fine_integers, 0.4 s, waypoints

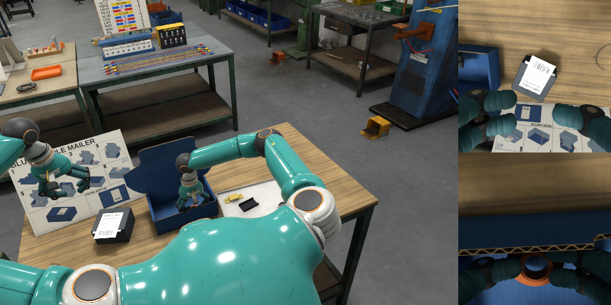R 495 -58 847, 1 1 -100, 1 100 1, 20, tips 0 -19 129, 12 17 131, -12 19 130. L 411 280 1164, 17 -13 -98, 1 99 -13, 29, tips 0 23 130, 12 -23 131, -12 -23 131. Base. Camera -358 86 1739, 76 -27 -59, -39 -92 -7
49493,-5801,84722,132,31345,93,1969,0,-1912,12909,1151,1661,13102,-1152,1872,12951,41092,27986,116359,-54,29601,-2017,2891,0,2348,12990,1151,-2250,13057,-1151,-2257,13089,0,0,0

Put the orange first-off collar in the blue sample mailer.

49484,-5845,82252,116,31353,78,496,0,-1481,12738,1151,1138,12842,-1152,1578,12788,41062,27971,116292,-54,29612,-2019,2935,0,2341,12992,1151,-2243,13055,-1152,-2246,13098,-13,-9,0
